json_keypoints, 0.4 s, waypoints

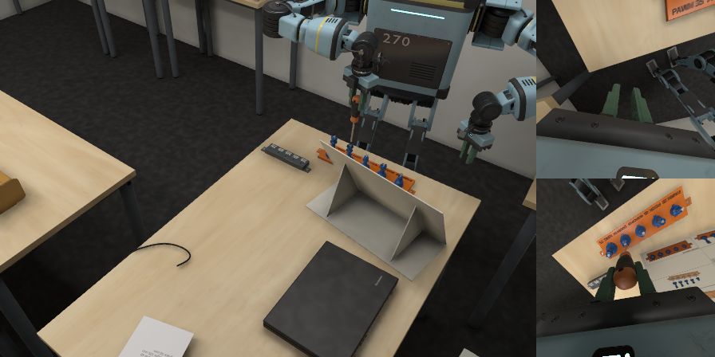R 369 -111 1007, 0 1 -100, 53 85 1, 33. L 328 277 866, 0 0 -100, -71 -71 1, 21. Base. Camera 1688 98 1898, -67 -27 -69, -37 93 0
{"right": {"points": [368.4, -112.1, 1126.7, 354.9, -133.8, 1006.6, 382.6, -89.0, 1006.9]}, "left": {"points": [328.3, 277.4, 985.5, 313.4, 262.3, 865.6, 342.3, 291.3, 865.4]}, "base": [0.0, 0.0, 0.000]}

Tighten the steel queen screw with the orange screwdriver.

{"right": {"points": [368.2, -109.8, 1126.7, 372.1, -119.2, 1006.7, 364.9, -100.5, 1006.7]}, "left": {"points": [328.3, 277.4, 984.8, 313.3, 262.2, 865.0, 342.2, 291.3, 864.7]}, "base": [-0.1, -0.1, 0.000]}
